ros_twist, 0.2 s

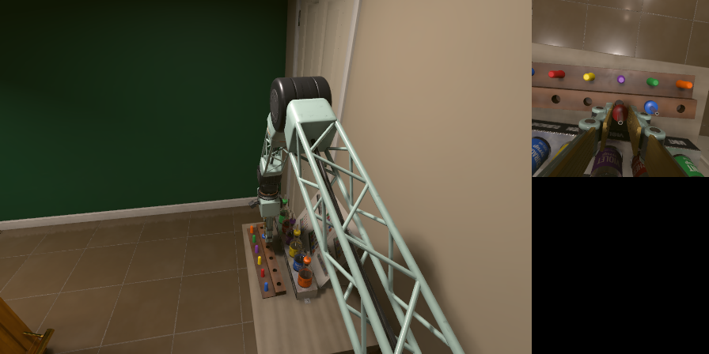R 933 40 105, 1 0 -100, 100 0 1, 27. Base. Camera 69 195 967, 84 -14 -52, -16 -99 0

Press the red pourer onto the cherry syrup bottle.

twist: {linear: {x: 0.025, y: -0.042, z: 0.209}, angular: {x: 0.00, y: 0.00, z: 0.00}}
gripper: {position: 0.001}
cmd_vel: {linear: {x: 0.000, y: 0.000}, angular: {z: 0.00}}
